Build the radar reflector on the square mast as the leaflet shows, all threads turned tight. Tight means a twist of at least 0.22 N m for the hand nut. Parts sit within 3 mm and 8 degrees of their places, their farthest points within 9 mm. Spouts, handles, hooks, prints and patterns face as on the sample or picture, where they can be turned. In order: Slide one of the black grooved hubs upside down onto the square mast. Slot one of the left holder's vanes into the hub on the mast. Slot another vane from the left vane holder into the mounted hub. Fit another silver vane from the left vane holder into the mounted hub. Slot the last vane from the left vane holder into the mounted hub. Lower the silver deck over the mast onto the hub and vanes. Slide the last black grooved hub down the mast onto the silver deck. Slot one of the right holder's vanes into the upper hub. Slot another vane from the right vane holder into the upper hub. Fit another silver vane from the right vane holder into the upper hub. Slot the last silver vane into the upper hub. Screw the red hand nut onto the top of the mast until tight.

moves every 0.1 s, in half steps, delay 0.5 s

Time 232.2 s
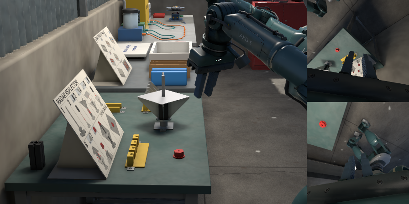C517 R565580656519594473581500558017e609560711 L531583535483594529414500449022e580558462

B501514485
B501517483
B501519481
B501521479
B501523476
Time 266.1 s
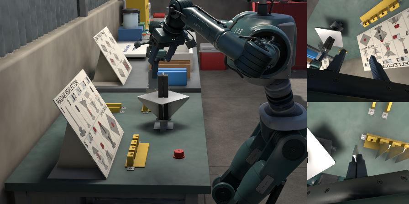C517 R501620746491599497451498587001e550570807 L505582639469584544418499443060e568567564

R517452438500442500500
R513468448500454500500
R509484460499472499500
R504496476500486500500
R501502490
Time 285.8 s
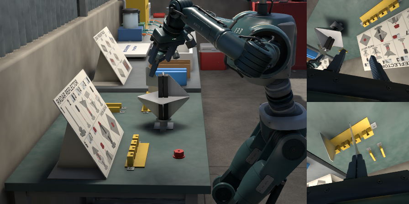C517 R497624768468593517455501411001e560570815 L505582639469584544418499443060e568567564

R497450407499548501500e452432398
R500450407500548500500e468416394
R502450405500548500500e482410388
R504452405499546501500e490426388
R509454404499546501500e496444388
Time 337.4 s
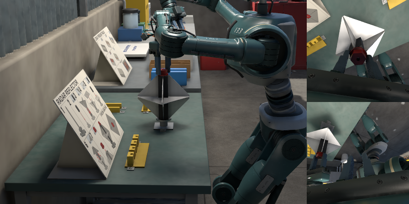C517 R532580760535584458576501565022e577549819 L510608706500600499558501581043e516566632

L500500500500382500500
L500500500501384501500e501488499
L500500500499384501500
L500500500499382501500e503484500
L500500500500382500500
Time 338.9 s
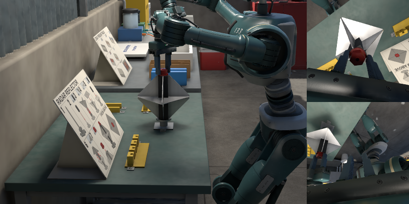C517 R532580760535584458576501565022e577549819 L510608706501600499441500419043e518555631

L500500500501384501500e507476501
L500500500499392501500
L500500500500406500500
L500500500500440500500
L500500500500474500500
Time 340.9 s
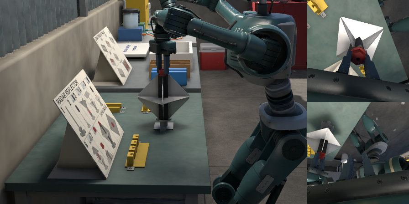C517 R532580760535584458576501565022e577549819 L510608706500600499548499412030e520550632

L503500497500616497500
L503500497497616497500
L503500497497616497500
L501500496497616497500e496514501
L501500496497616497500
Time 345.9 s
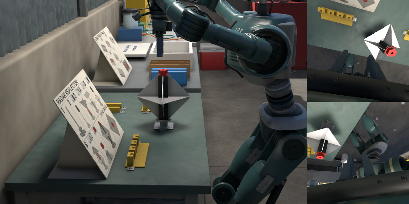C517 R532580760535584458576501565022e577549819 L507583671500600499508501600050e529547602

hold
hold
hold
hold
hold
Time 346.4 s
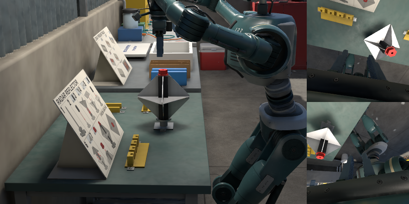C517 R532580760535584458576501565022e577549819 L507583671500600499508501600050e529547602

done
